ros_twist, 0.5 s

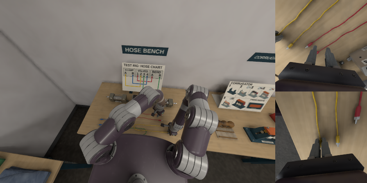R 278 -248 24, 1 0 -100, 100 7 1, 10. L 410 -129 79, -1 0 -100, 73 68 0, 30. Base. Camera 20 7 899, 62 7 -78, 12 -99 0

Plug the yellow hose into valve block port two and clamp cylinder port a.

right_twist: {linear: {x: -0.152, y: -0.089, z: 0.061}, angular: {x: -0.01, y: 0.01, z: 0.00}}
right_gripper: {position: 0.000}
left_twist: {linear: {x: -0.122, y: -0.209, z: -0.020}, angular: {x: -0.01, y: 0.00, z: -1.09}}
left_gripper: {position: 0.030}
cmd_vel: {linear: {x: 0.000, y: 0.000}, angular: {z: 0.000}}
